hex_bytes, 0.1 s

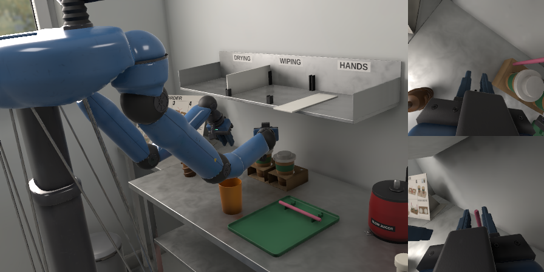R 206 538 1617, 15 15 98, 99 0 -15, 28. L 44 587 1657, 31 87 38, 85 -7 -52, 24. Base. Camera 724, -3 31 95, 99 10 0

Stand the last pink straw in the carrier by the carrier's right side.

80383677981B7D979BB437688EF7E080F7B672AC15800800800
